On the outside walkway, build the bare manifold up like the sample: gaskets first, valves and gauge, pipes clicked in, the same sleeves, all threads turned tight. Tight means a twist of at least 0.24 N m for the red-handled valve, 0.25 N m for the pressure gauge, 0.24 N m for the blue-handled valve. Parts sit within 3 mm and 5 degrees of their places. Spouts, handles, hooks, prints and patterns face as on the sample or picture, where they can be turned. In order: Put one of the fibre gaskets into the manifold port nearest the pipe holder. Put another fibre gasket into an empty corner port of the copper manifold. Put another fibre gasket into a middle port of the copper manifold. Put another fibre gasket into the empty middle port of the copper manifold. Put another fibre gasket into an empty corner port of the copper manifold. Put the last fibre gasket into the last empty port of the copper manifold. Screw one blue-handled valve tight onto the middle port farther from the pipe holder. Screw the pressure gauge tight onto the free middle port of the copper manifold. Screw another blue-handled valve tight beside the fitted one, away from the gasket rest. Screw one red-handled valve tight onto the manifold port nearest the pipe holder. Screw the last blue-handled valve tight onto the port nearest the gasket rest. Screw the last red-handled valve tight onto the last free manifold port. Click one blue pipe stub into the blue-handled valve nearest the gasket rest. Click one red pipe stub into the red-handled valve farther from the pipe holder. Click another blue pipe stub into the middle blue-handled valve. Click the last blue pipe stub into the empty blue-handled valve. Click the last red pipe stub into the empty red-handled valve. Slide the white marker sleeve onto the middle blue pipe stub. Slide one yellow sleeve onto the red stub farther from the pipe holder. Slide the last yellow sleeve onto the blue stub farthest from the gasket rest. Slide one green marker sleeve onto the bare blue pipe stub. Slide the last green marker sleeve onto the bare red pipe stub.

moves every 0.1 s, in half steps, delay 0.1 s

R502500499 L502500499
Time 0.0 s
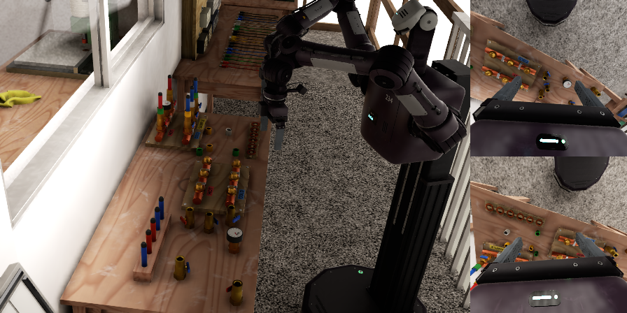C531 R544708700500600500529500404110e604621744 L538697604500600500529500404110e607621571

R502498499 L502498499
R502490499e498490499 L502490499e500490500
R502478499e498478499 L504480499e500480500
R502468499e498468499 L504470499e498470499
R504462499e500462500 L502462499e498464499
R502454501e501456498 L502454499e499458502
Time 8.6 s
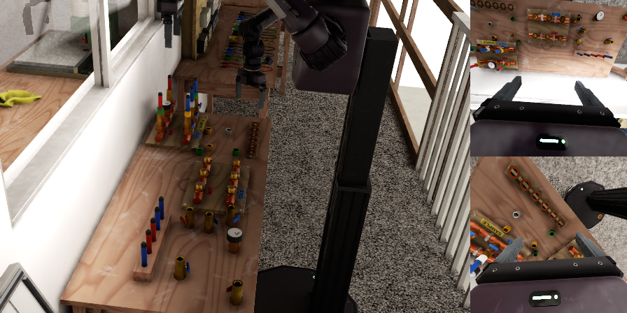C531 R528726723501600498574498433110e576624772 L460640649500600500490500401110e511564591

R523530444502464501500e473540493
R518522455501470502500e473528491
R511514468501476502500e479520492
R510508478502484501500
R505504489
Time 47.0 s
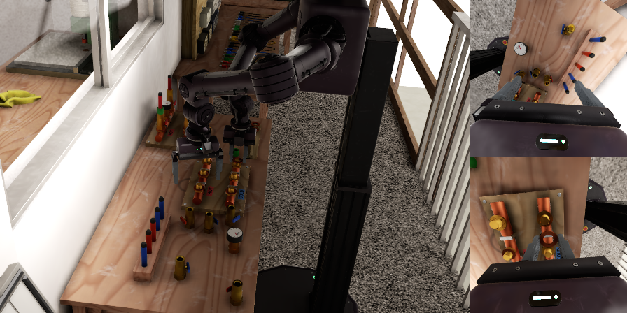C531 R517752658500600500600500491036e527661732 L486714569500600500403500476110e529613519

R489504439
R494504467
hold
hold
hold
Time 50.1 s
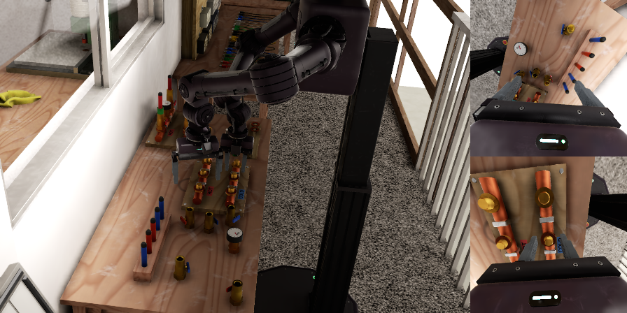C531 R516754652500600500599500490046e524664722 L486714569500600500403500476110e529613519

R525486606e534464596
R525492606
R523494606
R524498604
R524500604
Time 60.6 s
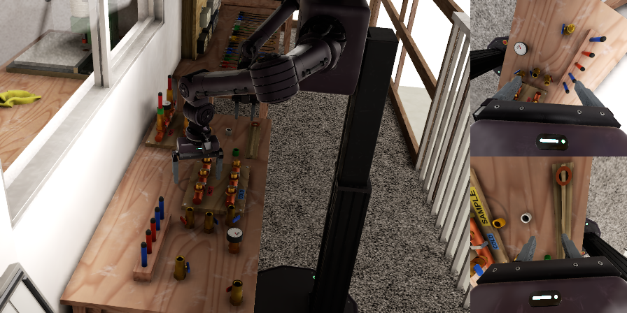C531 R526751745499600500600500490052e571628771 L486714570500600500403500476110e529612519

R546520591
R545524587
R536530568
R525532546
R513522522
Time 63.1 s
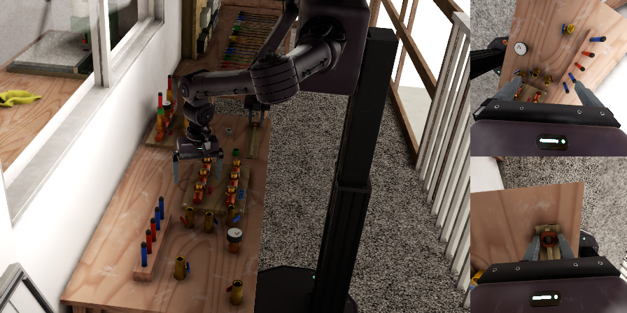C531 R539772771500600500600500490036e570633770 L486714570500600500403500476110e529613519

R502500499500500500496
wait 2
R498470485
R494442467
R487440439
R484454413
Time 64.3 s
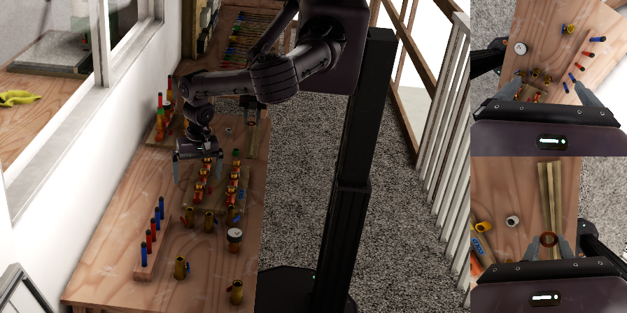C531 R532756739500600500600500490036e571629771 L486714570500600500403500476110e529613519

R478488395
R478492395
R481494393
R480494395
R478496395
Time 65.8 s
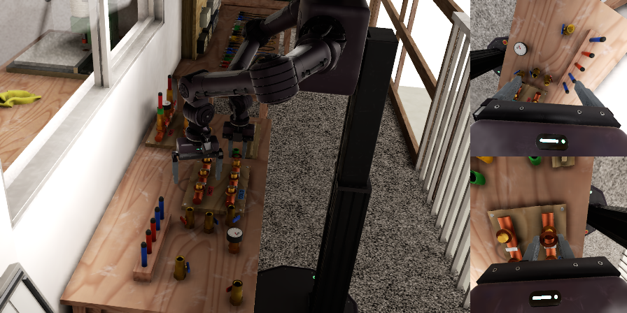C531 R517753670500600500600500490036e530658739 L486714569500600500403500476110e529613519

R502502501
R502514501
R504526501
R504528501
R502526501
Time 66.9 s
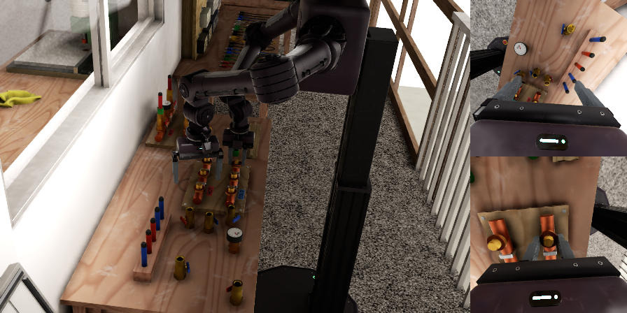C531 R517761670500600500600500490036e531661737 L486714570500600500403500476110e529613519

hold
hold
hold
hold
hold
R502466501 L525510523500490500460
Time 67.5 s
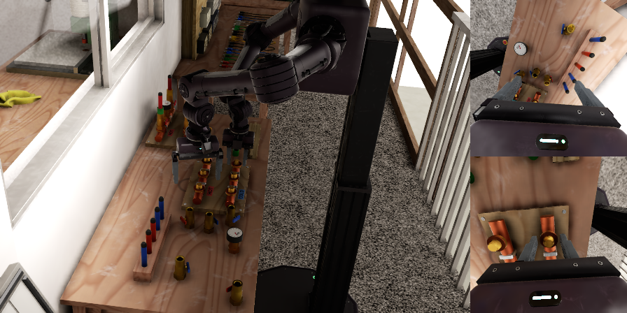C531 R517761670500600500600500490046e531661737 L486714570500600500403500476110e529613519

R501430504 L545522547500482500460
R497410520 L558534561500480500460
R493408535e488444538 L563542567500480500500
R488412553e482416545 L563548565500480500500
R484420566e488400551 L560554562502482501460
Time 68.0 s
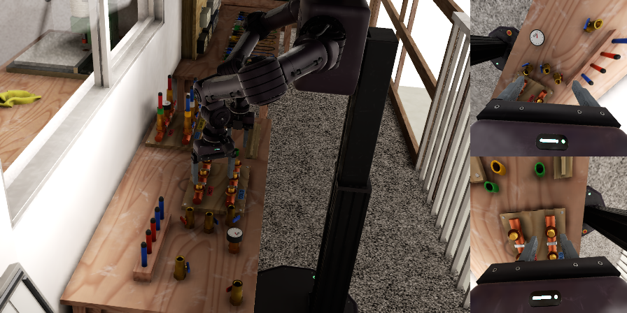C531 R516741675499600500600501490046e530653743 L498722583500600500408500460091e523615523

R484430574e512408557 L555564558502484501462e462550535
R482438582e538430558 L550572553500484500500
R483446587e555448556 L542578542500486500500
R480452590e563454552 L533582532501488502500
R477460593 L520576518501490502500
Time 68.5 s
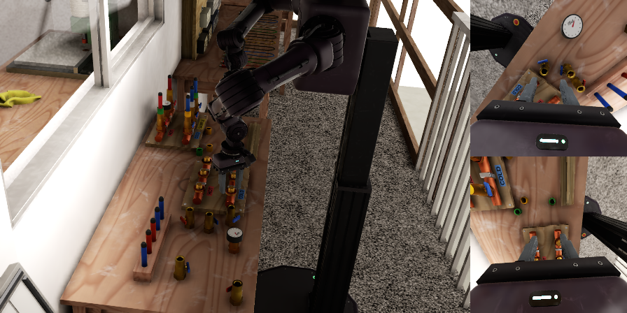C531 R510723697500600500600500490046e536632759 L511741597500600500415500447046e511628534

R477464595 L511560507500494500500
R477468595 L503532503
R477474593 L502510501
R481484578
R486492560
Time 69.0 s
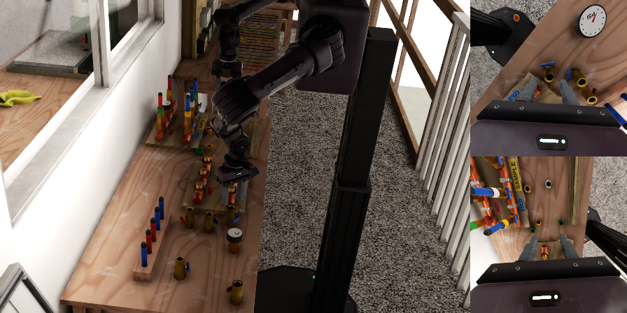C531 R503714723500600500600500490046e554623769 L513752599500600500418500443046e509637539

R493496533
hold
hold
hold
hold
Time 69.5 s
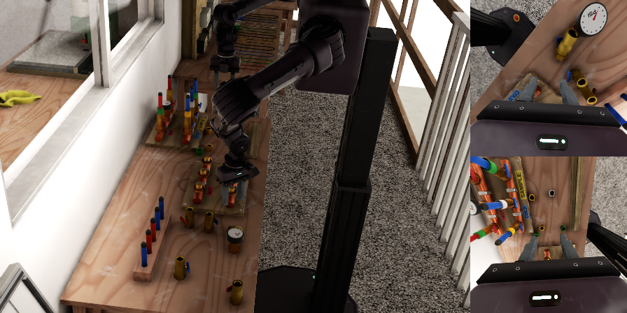C531 R502713729500600500600500490046e558622770 L513752599500600500417500444046e509636539

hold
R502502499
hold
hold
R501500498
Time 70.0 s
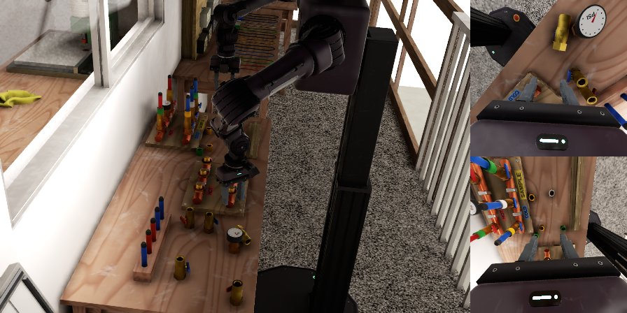C531 R502714729500600500600500490046e558622770 L513752599500600500417500444046e509636539

hold
L499500498500496500500
L481492487500476500500
L459486475502454501500
L441490464502442501500
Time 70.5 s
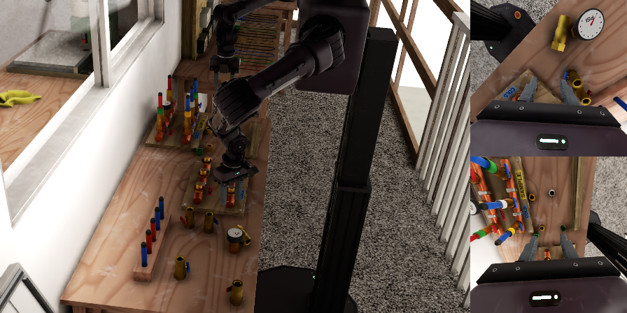C531 R502714729500600500600500490046e557622770 L510750597500600500425500434046e510636538

L434500460500440500500e510488484
L445510467500448500500
L461514477500458500500
L483510487500474500500
L497504495
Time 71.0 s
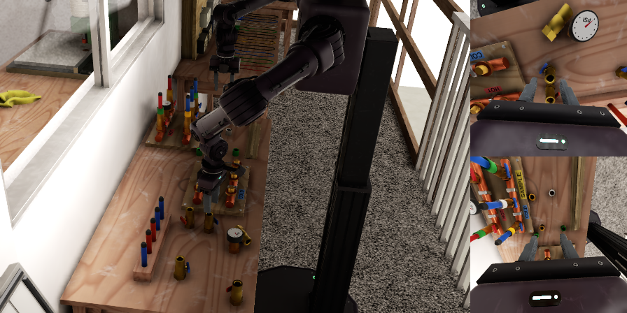C531 R501714728500600500600500490046e557622770 L496752589500600500464500407046e513634533

hold
hold
L500518500499496502500
L498536499498492501500
L498542499500494500500
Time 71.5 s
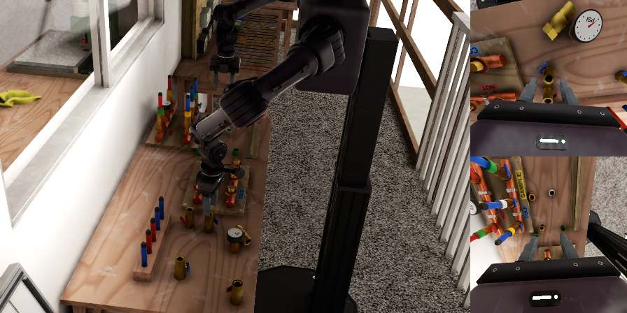C531 R502714728500600500600500490046e557622770 L496755588500600500467500405046e514635534

L500538500
L502532499500500500500
L502524499
L502514501
hold
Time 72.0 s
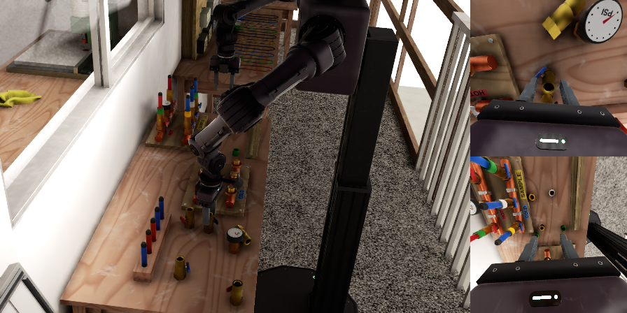C531 R502714728500600500600500490046e557622770 L495763589500600500469500405046e512641537

hold
L502500499500500500460
L502500499500500500460
L502500501500500500460
hold
L500500500499500502460
hold
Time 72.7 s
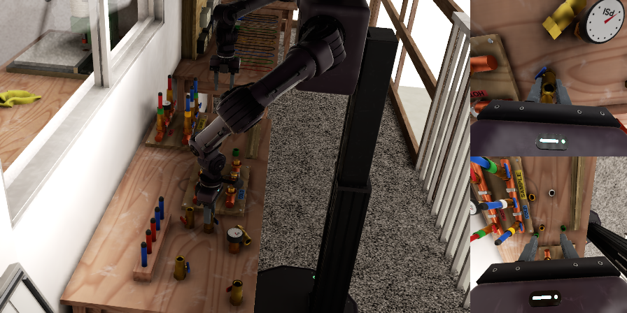C531 R502714728500600500600500490046e557622770 L495763589500600500469500405025e512641538

hold
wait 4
L505466505500506500500e495478495
L508432517500512500500e495462488
L516420542500518500500e488466497
L524426564500526500500e477478517
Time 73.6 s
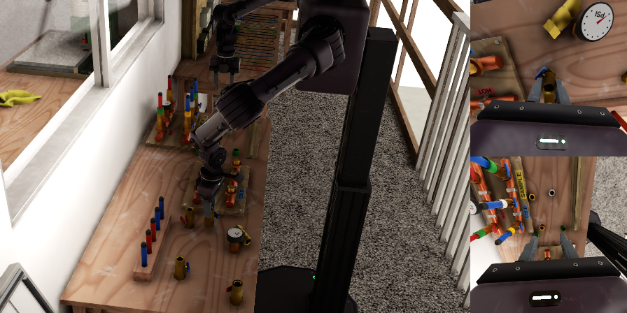C531 R501714728500600500600500490046e557622770 L496756590500600500465500406025e512637536

L528436580500528500500e465488538
R502500501 L531448591500528500500
L535460594500530500500
L534468596500530500500
L536474597500530500500e457508592
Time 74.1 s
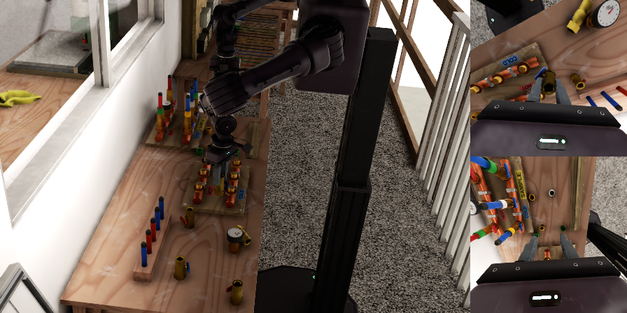C531 R502714728500600500600500490046e557622770 L503740612499600500442499419025e503635547

L536478599500530500500e461506599
L536482599501532498500e471508602
L534486596501532498500e481510603
L530492581502530501500e489508586
L523498560502528501500
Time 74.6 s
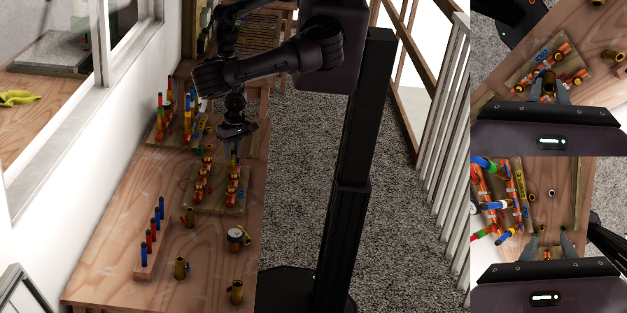C531 R502714729500600500600500490046e557622770 L512734639500600500421500439025e493637574

L515500531502518501500
L506500508
hold
hold
hold
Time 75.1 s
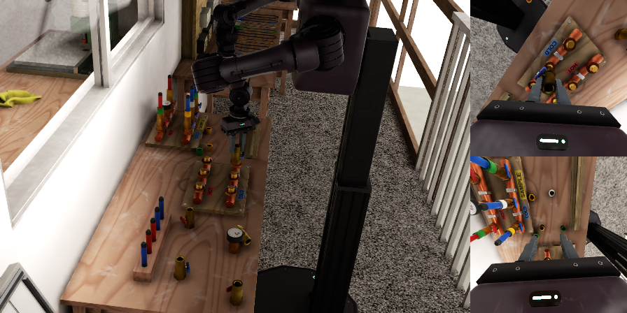C531 R502714729500600500600500490046e557622770 L515734648500600501413500451025e493638583

hold
L501524498498500499500
L499546496
L499550496
L499542498
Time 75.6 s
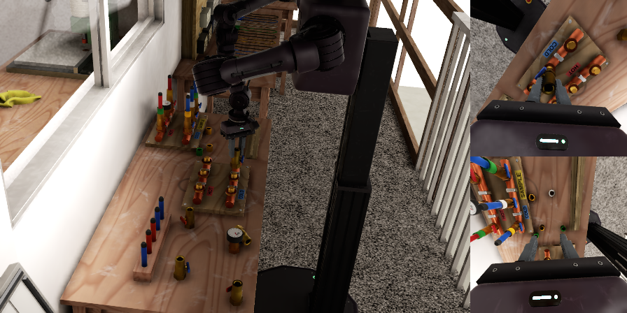C531 R502714729500600500600500490046e557622770 L515739647500600499413500451025e494641584

L501534498
L502524499
L502512499
hold
hold
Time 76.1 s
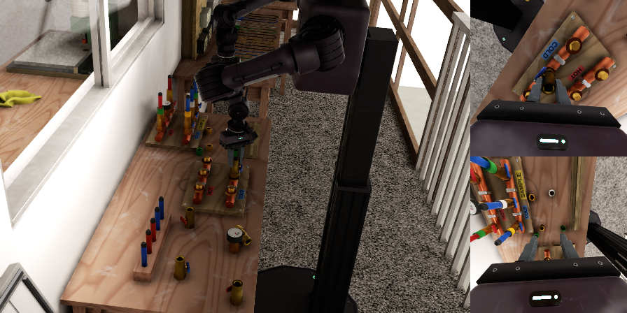C531 R502714729500600500600500490046e557622770 L515747647500600500413500451025e495645584

L502502501500546500500e493480512
L502502501500594500500
L500502500502612501500e486458527
L500502500502612501500
L500502500500612500500
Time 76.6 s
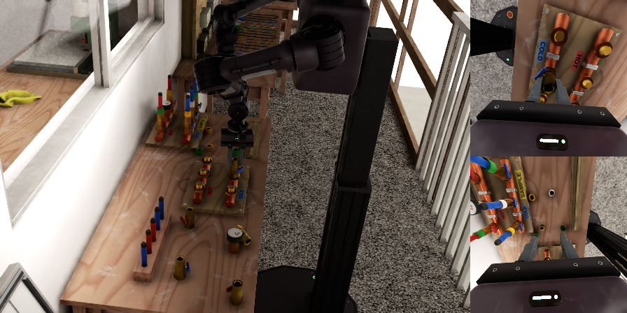C531 R502714728500600500600500490046e557622770 L515747647500600500400500503025e493639588

L500502500500612500500e493458535
L500502500500612500500e496472524
L500502500500612500500e499494504
L500502500500612500500e499498502
L502502501500612500500e500498506
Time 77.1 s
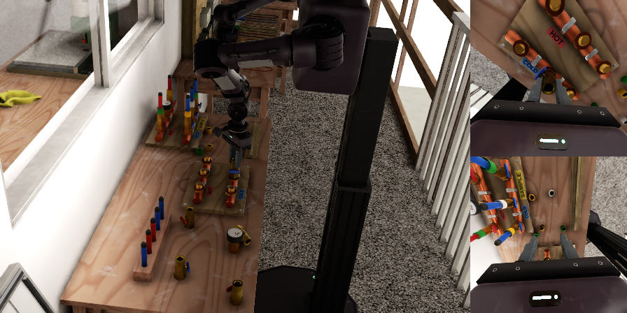C531 R502714729500600500600500490046e557622770 L515747647500600500454500589025e492631594

L502502501500612500500e501500504
L502502501500612500500e501504498
L502502501500612500500e501500504
L502502501500612500500e501500504
L502502501500612500500e500502500
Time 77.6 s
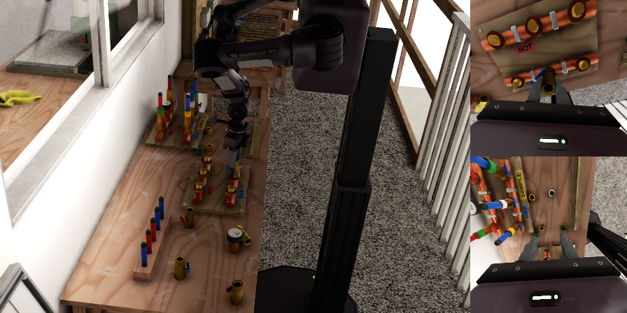C531 R502714729500600500600500490046e557622770 L515748647500600500555500584025e492631595

L502502501500612500500e501504498
L502502501500612500500e501500504
L502502501500612500500e501500504
L502502501500612500500e501504502
L502502501500612500500e501504498
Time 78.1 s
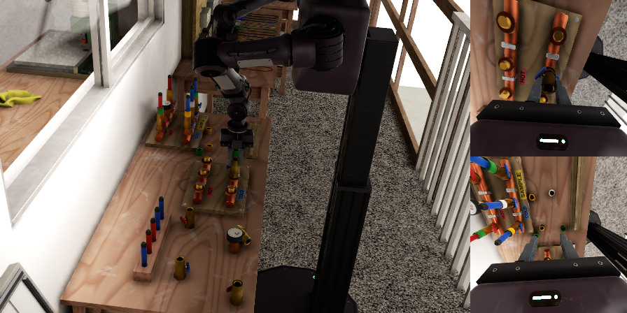C531 R502714729500600500600500490046e557622770 L515748647500600500600500493025e492631595

L502502501500612500500e501500504
L502502501500612500500e500498506
L502502501500612500500
L502502501500604500500
L502502501500564500500
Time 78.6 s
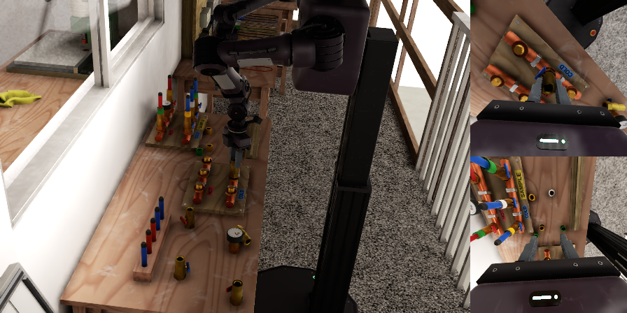C531 R502714728500600500600500490046e557622770 L515748647500600500543500410025e492629597

L502502501500522500500
L502502501500504500500
hold
L502504501500500500512
hold
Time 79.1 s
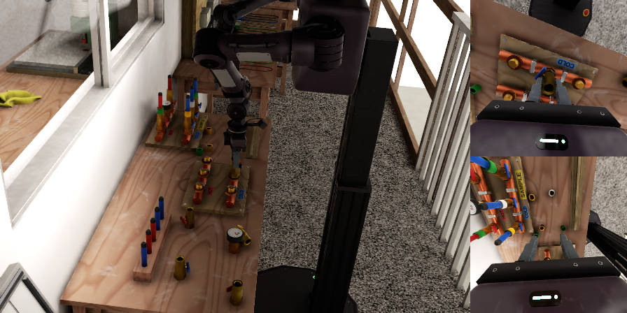C531 R502714728500600500600500490046e557622770 L515748647500600500514500401025e492626600

L502504501500498500500
hold
L502500499500490500500
L503498497500452500500
L501498496500412500500
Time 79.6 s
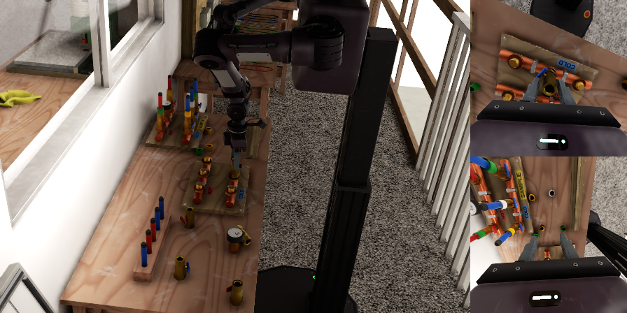C531 R502714729500600500600500490046e557622770 L515748648500600500522500402037e492626600

L499500496500394500500
L501500498500390500500
L502500499500390500500
L502502499500390500500
L502502499499390502500
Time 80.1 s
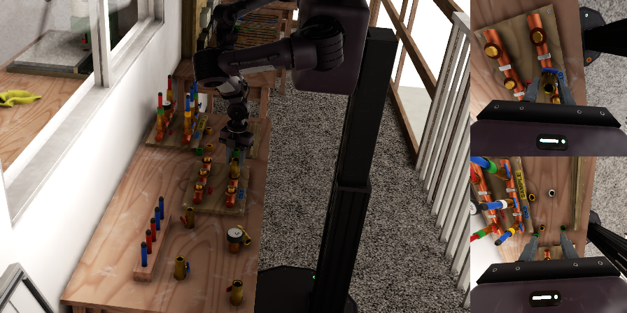C531 R502714729500600500600500490046e557622770 L515748648501600500594499466037e492636590

L501500498499390502500
L501500498500390500500
L501502498500390500500
L502502499500390500500
L502500499500390500500
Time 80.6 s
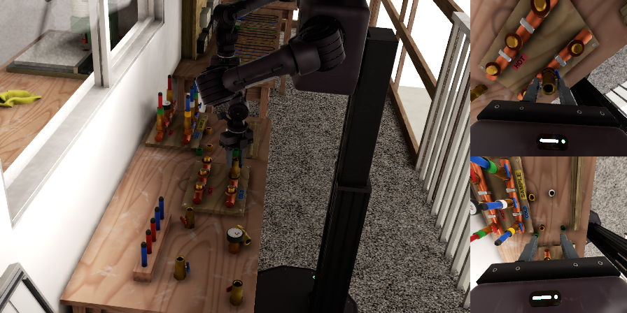C531 R502714729500600500600500490046e557622770 L515748648500600500577500564037e496647583

L502500499500390500500
L501500498499390502500
L501500498499390502500
L502502499500390500500e517524490
L502502499500390500500e507508498
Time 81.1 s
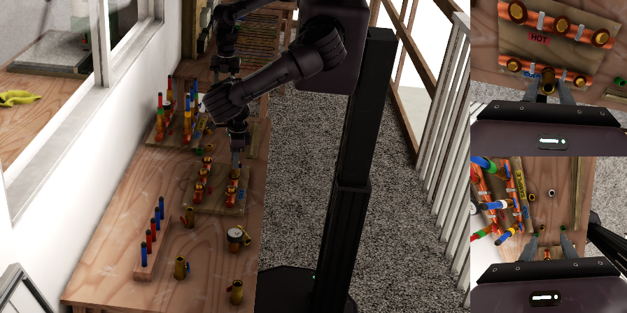C531 R502714729500600500600500490046e557622770 L515748647500600500483500599037e502656578

L502500501500390500500e499498502
L502500501500390500500e499500502
L502500499500390500500e498498501
L502500499500390500500e500500500
L502500499500390500500e499500502
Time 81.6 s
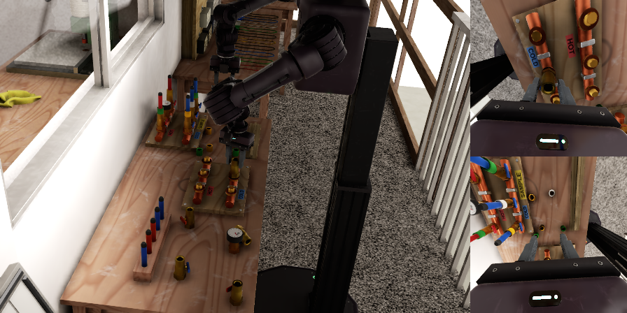C531 R502714729500600500600500490046e557622770 L515748647500600500406500535037e502657578

L501500498500388500500e498498501
L501500498500396500463e500500500
L502500499500436500500
L502502499500478500500
hold
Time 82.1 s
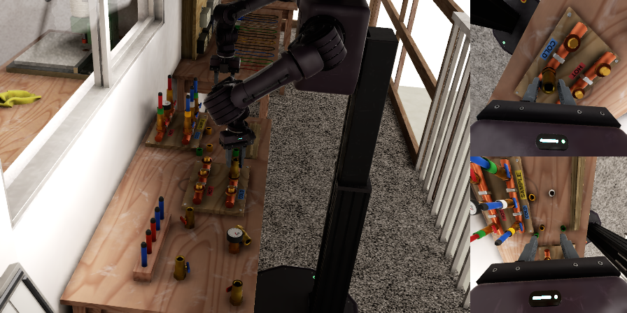C531 R502714729500600500600500490046e557622770 L515748648500600500410500456035e503658578

hold
L502500499
L502500499500508500500
L502500499500546500500
L502500499500588500500e480472511
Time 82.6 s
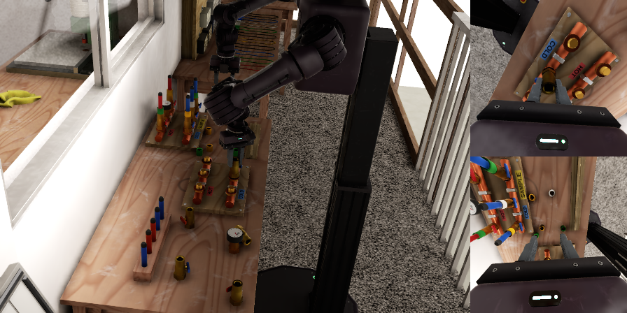C531 R502714729500600500600500490046e557622770 L515748647500600500407500462025e503658578

L502500499500608500500
L502500499500612500500
L501500498500610500500
L501500498500610500500e480462520
L501500498500612500500
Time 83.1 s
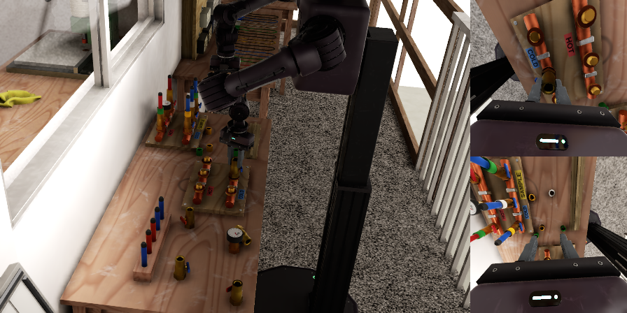C531 R502714729500600500600500490046e557622770 L515748647500600500418500558025e498650582

L500500500500610500500
L500500500500610500500
L500500500500612500500e485456527
L500500500500612500500
L500500500500610500500
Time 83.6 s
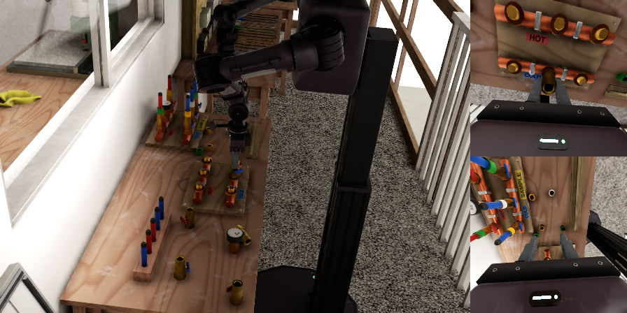C531 R502714728500600500600500490046e557622770 L515748647500600500510500599025e493640588

L500500500500610500500
L500500500500610500500e495470526
L500500500500610500500e498482516
L499500502500612500500e500496506
L501500502500610500500e500500500
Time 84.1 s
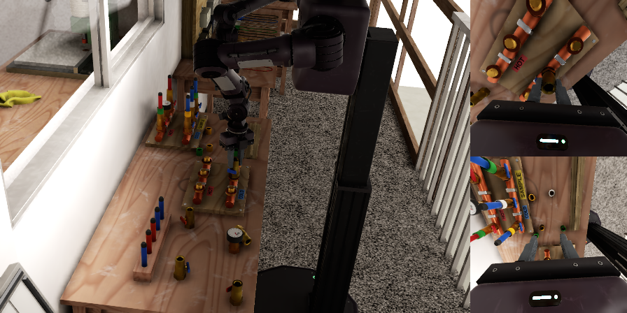C531 R502714729500600500600500490046e557622770 L515748647500600500591500542025e492631594

L501500502500610500500e500502500
L501500502500612500500e500494508
L502500501500612500500e500496506
L502500501500610500500e500500500
L502500501500610500500e500494508
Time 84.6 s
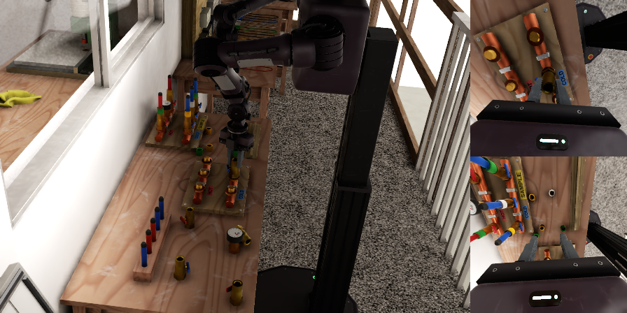C531 R502714729500600500600500490046e557622770 L515748647500600500581500442025e492631595

L502500501500610500500
L502500501500602500512
L502500501500564500500
L502500501500524500500
hold
